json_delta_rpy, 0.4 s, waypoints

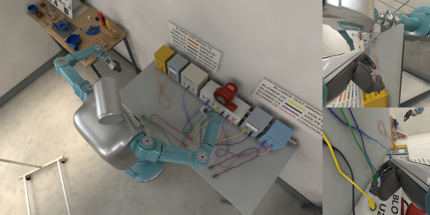R 573 -293 51, 59 -2 -81, -4 100 -5, 2, tips 18 34 107, 19 58 108, 7 45 63. L 381 432 138, 58 -28 -77, 43 90 0, 13, tips 17 -27 107, 17 -67 108, 7 -44 74. Base. Camera 26 -528 1358, 23 35 -91, 68 -72 -11

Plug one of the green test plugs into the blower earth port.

{"right": {"position": {"x": 18.9, "y": 0.2, "z": -2.1}, "rotation": {"roll": -0.2, "pitch": -0.1, "yaw": -0.1}, "grip": 0.00, "thumb": {"thumb_x": 0.1, "thumb_y": 8.0, "thumb_z": -4.6}, "index": {"index_x": 0.3, "index_y": -9.0, "index_z": -5.0}, "middle": {"middle_x": 0.0, "middle_y": 0.4, "middle_z": -1.4}}, "left": {"position": {"x": -0.5, "y": 0.1, "z": 0.4}, "rotation": {"roll": 0.0, "pitch": -0.1, "yaw": 0.0}, "thumb": {"thumb_x": -0.1, "thumb_y": 0.1, "thumb_z": 0.0}, "index": {"index_x": 0.1, "index_y": -0.3, "index_z": 0.1}, "middle": {"middle_x": 0.0, "middle_y": -0.1, "middle_z": 0.2}}, "base": {"forward": -0.1, "left": -0.5, "turn_left": 0.0}}
